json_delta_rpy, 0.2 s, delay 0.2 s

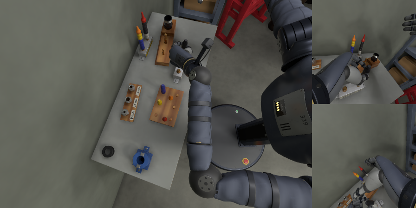R 387 -415 343, 81 37 -46, 37 -92 -10, 96, tips 15 -12 123, 21 106 124, 4 106 125, -13 107 122, -28 104 102. L 405 -328 161, -32 -73 -60, -91 42 -3, 4, tips 15 -34 123, 19 -60 125, 7 -45 63, -10 -43 56, -22 -42 51. Camera 491 89 763, 7 -27 -96, -100 4 -8

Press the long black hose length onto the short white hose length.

{"left": {"position": {"x": -0.3, "y": -0.1, "z": -7.7}, "grip": 0.00, "middle": {"middle_x": 0.0, "middle_y": 0.0, "middle_z": -1.1}, "ring": {"ring_x": 0.1, "ring_y": 0.1, "ring_z": -1.3}}}
